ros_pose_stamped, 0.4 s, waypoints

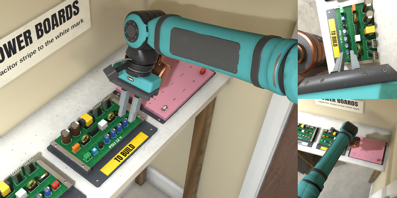R 718 65 47, -7 32 -94, 98 21 0, 19. Camera 173 539 873, 48 -48 -73, -68 -73 3
pose: {position: {x: 0.7184, y: 0.0655, z: 0.0472}, orientation: {x: -0.620, y: -0.766, z: -0.105, w: 0.131}}
gripper: {position: 0.0190}

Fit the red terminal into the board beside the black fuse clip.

pose: {position: {x: 0.7207, y: -0.0052, z: 0.0572}, orientation: {x: -0.281, y: -0.945, z: -0.048, w: 0.161}}
gripper: {position: 0.0184}
